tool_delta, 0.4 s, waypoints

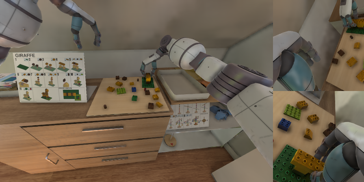R 93 328 669, -1 100 1, -100 -1 7, 26, tips 21 34 153, 30 79 155, 6 80 154. L -252 84 534, -15 98 10, -58 0 -81, 78, tips 22 -9 153, 30 -107 155, 6 -107 154. Base. Camera 1252, 0 59 81, 100 0 0

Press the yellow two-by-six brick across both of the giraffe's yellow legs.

R499499503500500500485t503529490i499481493m500491497 L573427490506488526471t500485500i500513500m500514500 B500500500
